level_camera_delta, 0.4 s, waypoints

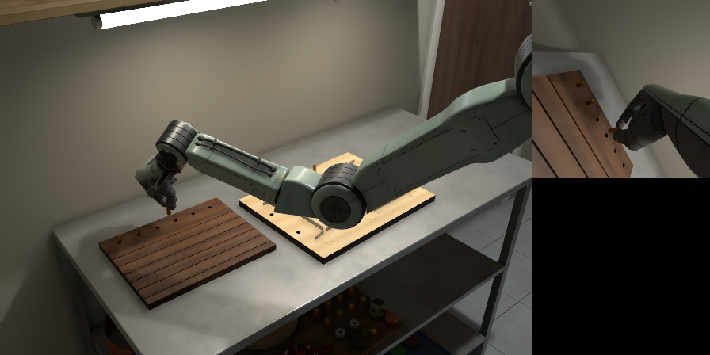R -241 710 1101, 20 94 27, -79 -1 61, 0, tips 19 46 148, 22 69 150, 8 53 77, -14 50 69. Camera 798, 0 50 86, 100 1 0

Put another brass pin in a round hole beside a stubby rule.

R593495519500500499501t501508497i501492497m500500499r500502499
